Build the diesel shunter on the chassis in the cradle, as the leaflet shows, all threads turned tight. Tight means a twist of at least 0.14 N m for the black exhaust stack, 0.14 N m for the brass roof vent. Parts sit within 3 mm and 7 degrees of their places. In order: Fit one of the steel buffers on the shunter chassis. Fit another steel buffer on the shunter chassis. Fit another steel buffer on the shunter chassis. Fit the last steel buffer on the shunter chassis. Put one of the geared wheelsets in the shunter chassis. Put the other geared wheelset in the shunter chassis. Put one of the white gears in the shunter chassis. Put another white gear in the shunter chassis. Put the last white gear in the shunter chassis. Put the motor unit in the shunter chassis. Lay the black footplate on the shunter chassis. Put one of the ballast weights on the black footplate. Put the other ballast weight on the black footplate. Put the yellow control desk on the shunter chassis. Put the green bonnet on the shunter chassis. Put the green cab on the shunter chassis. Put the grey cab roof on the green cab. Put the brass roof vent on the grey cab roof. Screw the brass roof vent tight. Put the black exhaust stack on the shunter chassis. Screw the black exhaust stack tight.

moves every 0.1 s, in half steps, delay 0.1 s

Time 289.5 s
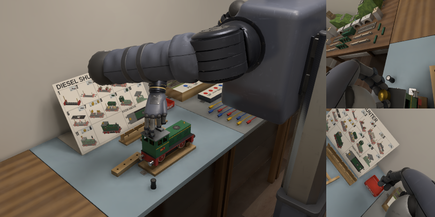C528 R547610567500600500407500537078t515500624i524593626m507593626r490540566l479539559e650558560 L491652490500600500515500599014t514467624i523438625m506439625r490458556l478458551e463577451

hold
L500500500498494500500t500492497i500505499r500499500
L500500500498484500500t500497499i500502499m500502499
L498496500500464500500t500501500i500499500m500499500r500501500
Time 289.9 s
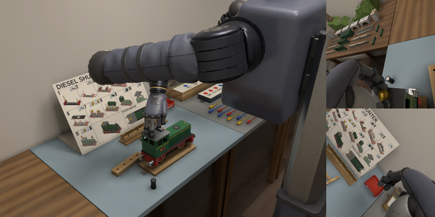C528 R547610567500600500407500537078t515500624i524593626m507593626r490540566l479539559e650558560 L491652490500600500511500599014t514468624i524438625m506439625r490457556l478458551e463578451

L498492500500442500500t500502500i499497500m500498500r500501500e489494489
L498494500498418500500t501503500i499496500m500497500e482486480
L498496500498400500500t501504500i500496500m500496500
L498498500498392500500t501505500m500495500r500500503l500501504
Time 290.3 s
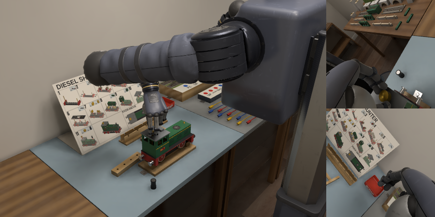C528 R547610567500600500407500537078t515500624i524593626m507593626r490540566l479539559e650558560 L490651490500600499453501588022t514471624i523434625m506435625r490458556l478458551e459578445

L498498498500392500500r500501504l500501503
L498498498500392498500i500499500r500501507l501502506
L500500498500392498500l500500503
L502500498502392498500r500500504l500500503e476506397
